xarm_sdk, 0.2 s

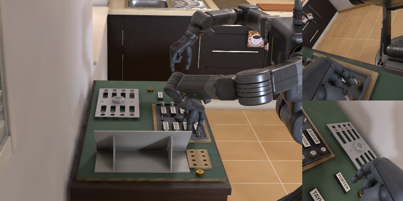R 406 -297 145, 1 0 -100, 90 43 1, 35, tips 15 12 125, 15 81 126, 6 44 74, -10 40 66, -21 39 59. L 387 148 56, -1 -1 -100, 60 80 -1, 24, tips 15 -19 124, 15 -74 125, 6 -43 74, -10 -40 66, -22 -39 60. Base. Camera 607 1760 804, -4 -93 -37, -100 3 3
right.set_servo_cartesian([405.7, -297.2, 144.9, 179.6, 0.0, 115.4])
right.set_gripper_position(308)
right.move_thumb(14.8, 12.5, 124.7)
right.move_index(15.3, 80.9, 125.7)
right.move_middle(6.0, 43.5, 74.3)
right.move_ring(-9.7, 40.4, 65.8)
right.move_little(-21.4, 38.9, 59.5)
left.set_servo_cartesian([386.8, 148.3, 56.2, -179.3, 0.0, 142.8])
left.set_gripper_position(217)
left.move_thumb(15.1, -19.2, 124.4)
left.move_index(15.1, -74.2, 125.3)
left.move_middle(6.4, -43.1, 74.3)
left.move_ring(-9.9, -40.3, 65.9)
left.move_little(-21.5, -38.8, 59.6)
base.move(0.0, 0.0, 0.0)

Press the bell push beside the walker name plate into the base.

right.set_servo_cartesian([404.9, -297.8, 144.8, 179.7, 0.0, 115.4])
right.move_thumb(14.9, 11.7, 124.7)
right.move_index(15.3, 81.1, 125.7)
right.move_middle(5.7, 43.7, 73.9)
right.move_ring(-9.8, 40.3, 65.6)
right.move_little(-21.3, 38.9, 59.2)
left.set_servo_cartesian([387.4, 150.9, 36.0, -180.1, 0.0, 142.8])
left.set_gripper_position(218)
left.move_thumb(15.2, -19.0, 124.4)
left.move_index(14.9, -74.5, 125.8)
left.move_middle(6.2, -43.0, 74.1)
left.move_ring(-10.0, -40.6, 65.8)
left.move_little(-21.3, -38.8, 59.6)
base.move(0.1, 0.0, 0.0)
